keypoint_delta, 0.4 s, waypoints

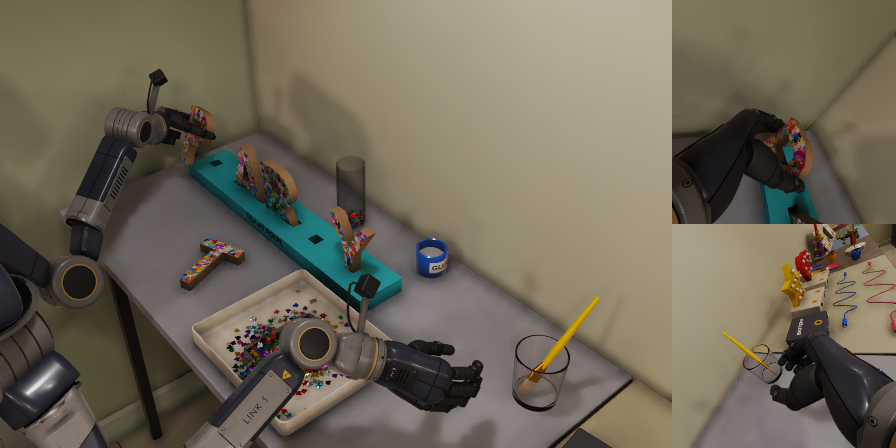R 159 807 756, 64 47 61, 68 4 -73, 32, tips 15 23 124, 21 71 125, 4 70 125, -12 71 122, -28 73 109. L -313 782 1410, 71 54 46, 59 -10 -80, 83, tips 15 2 125, 24 -97 127, 6 -94 126, -10 -43 56, -22 -42 51. Base. Camera 926, -1 59 80, 100 2 0

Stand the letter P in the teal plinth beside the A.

R500500500497500503503500497t500500500m500499500r500500500l500500500 L515506502508448534522455506t500490501i500502500m500509500r500500500l500500500 B500500500
